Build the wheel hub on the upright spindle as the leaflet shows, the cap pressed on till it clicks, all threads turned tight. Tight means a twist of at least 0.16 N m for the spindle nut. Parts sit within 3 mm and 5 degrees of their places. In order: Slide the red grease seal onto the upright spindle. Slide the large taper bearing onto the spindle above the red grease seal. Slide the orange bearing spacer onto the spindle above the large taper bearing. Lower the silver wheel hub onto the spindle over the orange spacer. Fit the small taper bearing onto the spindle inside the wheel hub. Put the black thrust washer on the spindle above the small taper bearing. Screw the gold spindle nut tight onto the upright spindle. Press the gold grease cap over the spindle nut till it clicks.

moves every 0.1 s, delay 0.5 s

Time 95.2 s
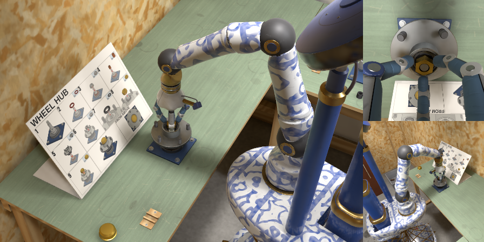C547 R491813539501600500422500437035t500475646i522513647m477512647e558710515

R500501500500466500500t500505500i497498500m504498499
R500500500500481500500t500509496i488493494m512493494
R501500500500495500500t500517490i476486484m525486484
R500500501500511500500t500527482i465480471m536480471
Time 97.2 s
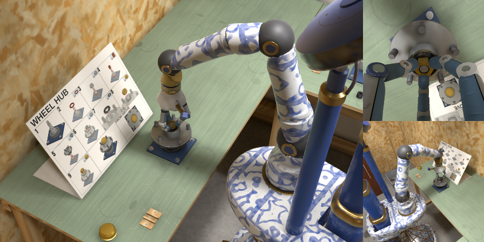C547 R491814539501600500402501517020t500483644i517508645m484509645e557710514

R500498502500557500500
R500498502500558500500
R500498502500558500500
R500498502500558500500
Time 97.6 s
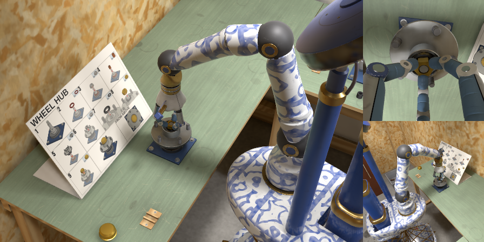C547 R491814538501600500449501586020t500482644i516508645m484509645e556710513

R500498502500558500500
R501498501500557500500
R501498501500556500500
R500498502500546500500t500528482i464483471m535479470
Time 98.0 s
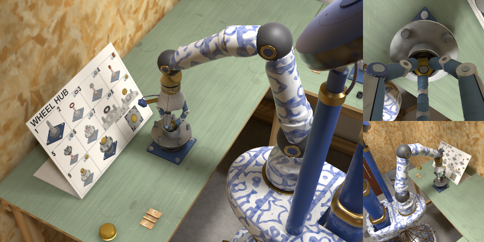C547 R491814539501600500532500595020t500482645i516508645m484508645e555710511

R500498502500534500500
R501498503501519500500i461485469m532476470
R501498503i460487469m531474470
Rm529473471
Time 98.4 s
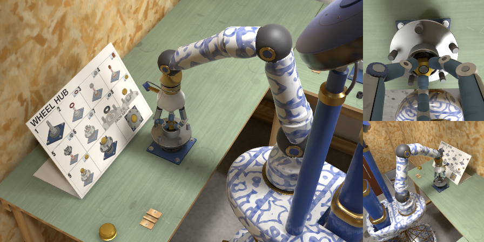C547 R491814538501600499592499538020t500482645i517507645m484509645e555710510

hold
Rt500521488i467487478m526480479
R501497503t500508497i487497495m509491495
Rt500499500i500500501m499500500
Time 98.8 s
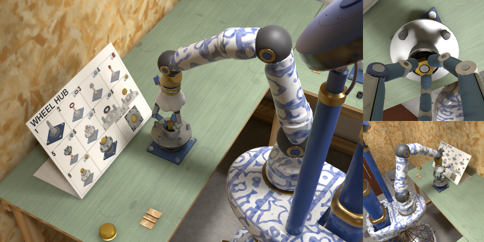C547 R491814538501600500600499498021t500482644i519505645m488513645e555710509

Rt500499500i500501500m499500500
R501498503t500499499i501501499m499500499
Rt500499499i502501499m500500499
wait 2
Rm501499499
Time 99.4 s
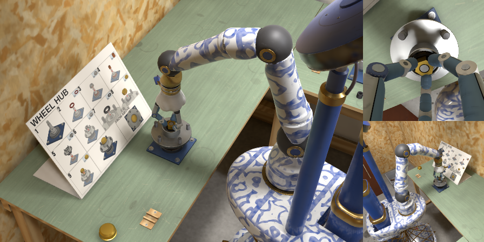C547 R491814538501600500600499498024t500481645i520505646m486513646e555710508

hold
Rm502499499
R500499499
hold
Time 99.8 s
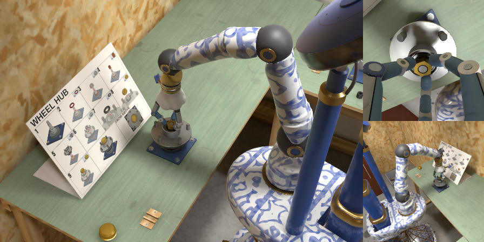C547 R491813539501600500600499497029t500478645i521506645m483515646e555710509

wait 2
R497487497500498502500t500493501i505505501m493502500
R491475493501495504500t500486501i510510501m484505500
R479474481502492506500t500484501i512512501m482506501
R468480469502490507500t500489501m487504502
R464488462502490509500
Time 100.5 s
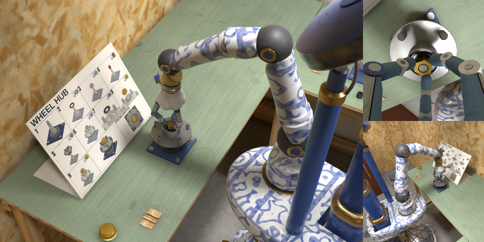C547 R491813539501600500600499498028t500478645i522506645m484514645e555710508

R466493459502490511500i502502500
R468497456502490512500
R470501454501489514500i500501500
R472504454500489516500
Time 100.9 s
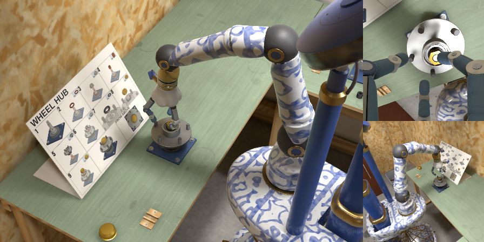C547 R485804533494600502600506506056t500463646i532516646m470519645e558709507

R474506453500490516500
R476508452499490512500
R477511451499490506500
R479513450499489500500
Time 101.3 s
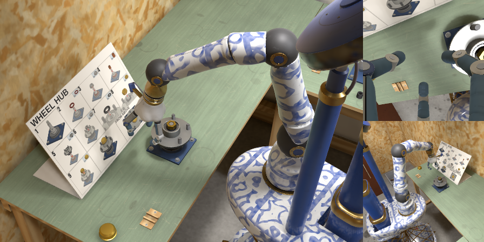C547 R471802518480598504596519520063t500460646i535519646m466520647e558709503

R481515450500489495500
R483517450501489490500
R484519450502490486500
R487522450503490485500
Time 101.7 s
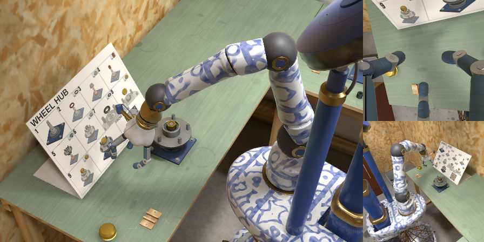C547 R459804497461592499586537534063t500460646i534520646m466520647e556710500

R490525453504489485500
R493526463505489485500
R496524475505490486500
R498515488503494491500
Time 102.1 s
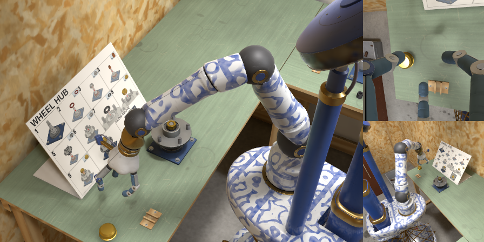C547 R450811473471596494582528550063t500460646i534520646m466520647e543715494

hold
hold
hold
R500500500
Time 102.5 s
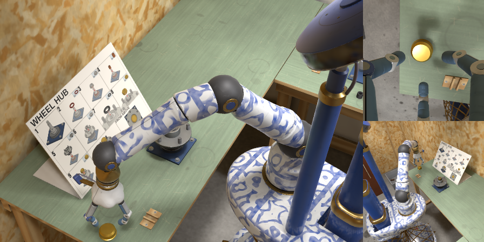C547 R447822455495600499577505563063t500460646i534520646m466520647e524730484

hold
R499503501
R496508503
R495516505
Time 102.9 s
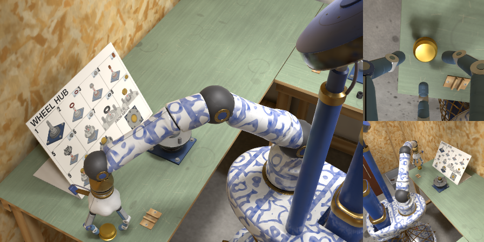C547 R447824454500600500575500566063t500460646i534520646m466520647e519737481

R496524504
R498525502
R500518501
R501509500
R500503500
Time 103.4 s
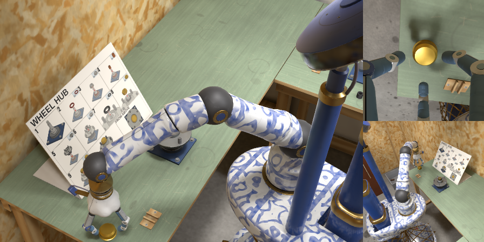C547 R446826454500600500575500566063t500460646i534520646m466520647e518737481

hold
hold
Rt500505500i495497500m505497500
Rt500511500i491495500m510494500
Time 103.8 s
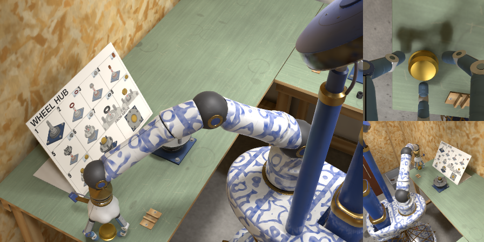C547 R445836455500600500575500566063t500460646i534520646m466520647e515741481

Rt500512500i490494500m511494500
Rt500502500i499499500m502499499
Rt500508497i489494496m511493495
Rt500520491i474485486m527484485
Rt500532483i462478474m538478473
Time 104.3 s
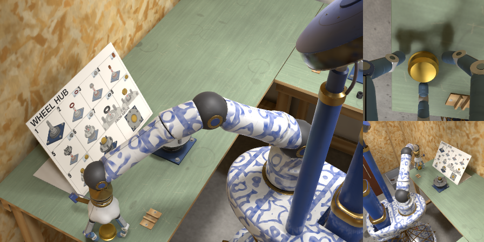C547 R445836455500600500575500566061t500461646i533519646m467519647e515741481

Rt500532482i462479473m539478472
Rt500531483i463479474m538478473
hold
Rt500530484
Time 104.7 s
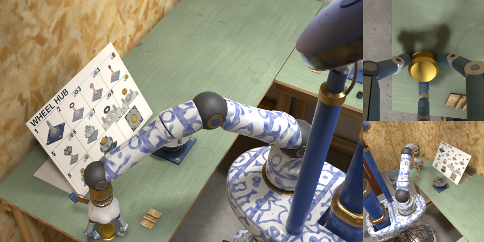C547 R445836455500600500575500566044t500470646i526515646m474515646e515741481

hold
hold
R501490502499500503500
R503481506498500507500
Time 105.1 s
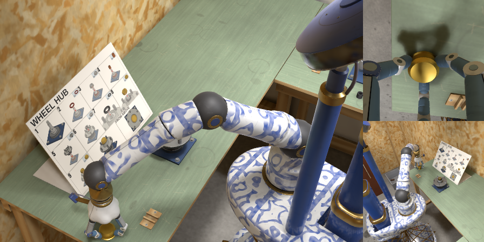C547 R445836455500600500575500566040t500472645i524514645m476515645e515741481

R510474521497500512500
R515472535496500516500
R519473544497500518500
R521477547498500518500m537476473
R523481548500500515500
R525482549502500512500
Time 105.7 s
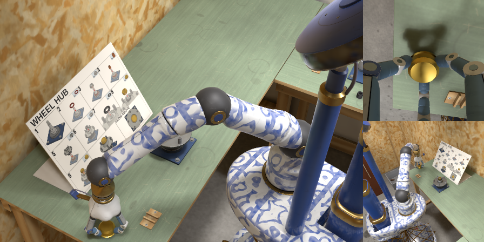C547 R445834456497600499575503566040t500472645i524514645m476515645e518737482

R525483547504500506500
R524483547505501500500
R524483546505501493500
R524483546505500487500
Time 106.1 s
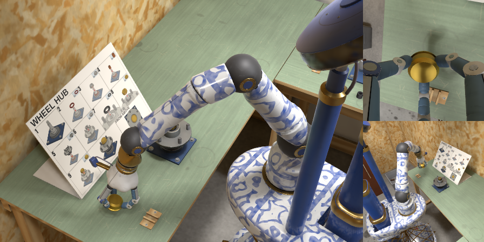C547 R452822473469595493570527566040t500472645i524514645m476515645e538718493

R525484546504500483500
R525484546502500482500
R527484546501500483500
R528486545500499485500
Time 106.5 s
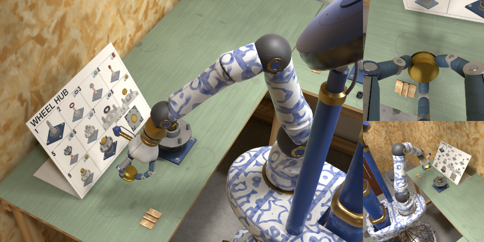C547 R461815491459591496567533567040t500472645i524514645m476515645e554710500

R529489545499499487500
R529493544499500488500
R524504535499500491500
R517514523
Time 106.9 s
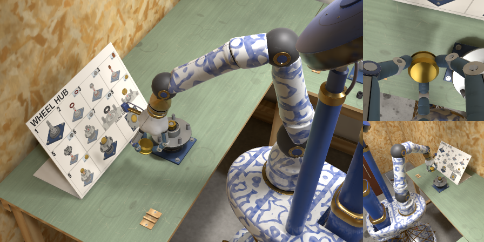C547 R473807513478598502572515568040t500472645i524514645m476515645e559709504

R508511511
R503504504
hold
hold
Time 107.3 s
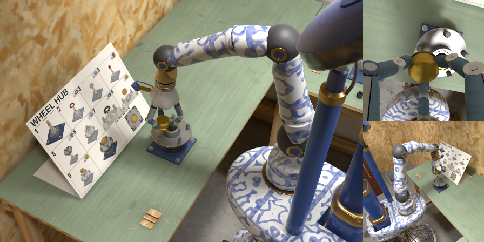C547 R486802532497600500573502568040t500472645i524514645m476515645e560709508

R500506500
R500513500500500499500
R499516500
R500515500
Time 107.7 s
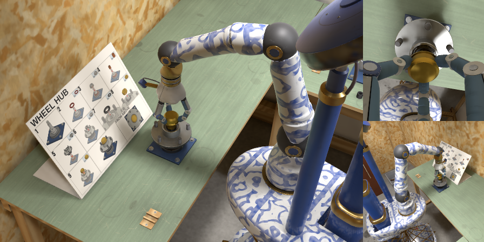C547 R491806539500600500573500569040t500472645i524514645m476515645e559709509

R501514500m537475473
R500513500
R500513500
R501516500m538478473
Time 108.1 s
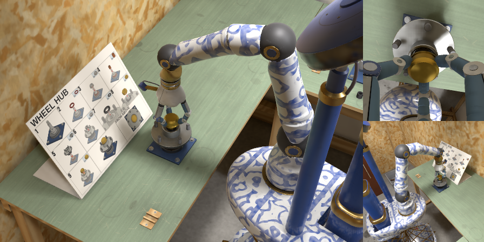C547 R491810539501600500573499568040t500472645i524514645m476515645e557710510

hold
R500516500
hold
hold
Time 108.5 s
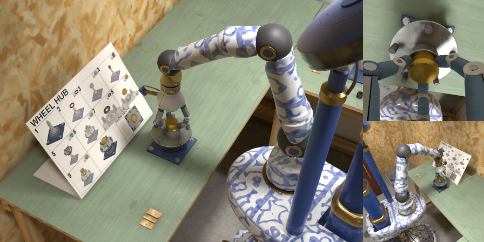C547 R491814539501600500573499569040t500473645i524514645m475514645e555710510

R500505500
R500497500
R500496500
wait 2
R500498500t500516494i480488490m521487490
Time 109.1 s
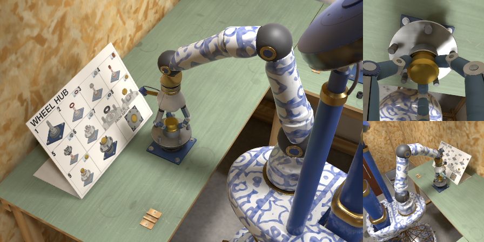C547 R491814539501600500573499569040t500472645i524513644m475513644e554711511

R500499500t500499500i499500500m501500500
R500500500i501500500m499500500
R500499500i499500500m501500500
R500492500t500501500i499500500m501500500
R500482500t500500499i500500499m500500499
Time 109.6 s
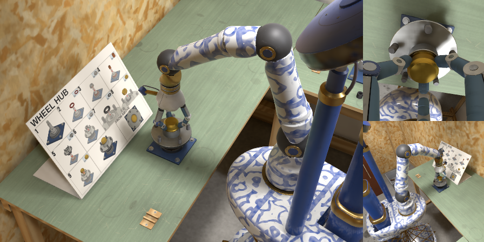C547 R491814539501600500573499569040t500472645i524514645m475515645e555711510

R501469499t500493500i506503500m495503500
R501460499t500492501i508504501m493503501
R501456500500500501500m494503501
R500457500t500497501i504502501
R500467500
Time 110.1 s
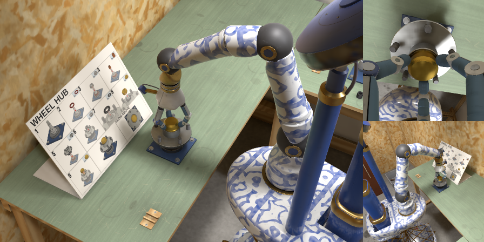C547 R491812539501600500573499569045t500470645i526515645m473516646e555710510

R500479500500499500500
R500490500i501501500
hold
hold
